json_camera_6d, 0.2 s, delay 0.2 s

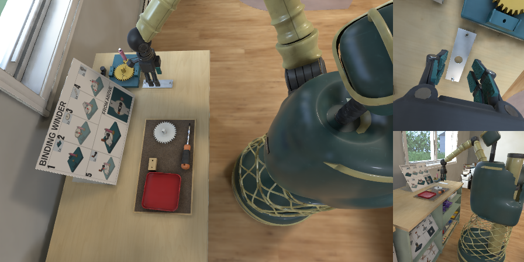R -190 -245 1044, 7 37 93, 5 -93 37, 56. Base. Camera 1668, -8 -37 -93
{"arm": {"position": [-0.190, -0.245, 1.044], "rotation": [-0.996, -0.020, 0.088, 0.051, -0.929, 0.367], "gripper": 0.056}, "base": [0.000, 0.000, 0.000]}

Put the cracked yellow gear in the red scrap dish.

{"arm": {"position": [-0.220, -0.271, 1.006], "rotation": [-0.996, -0.019, 0.090, 0.051, -0.929, 0.366], "gripper": 0.027}, "base": [0.000, 0.000, 0.001]}
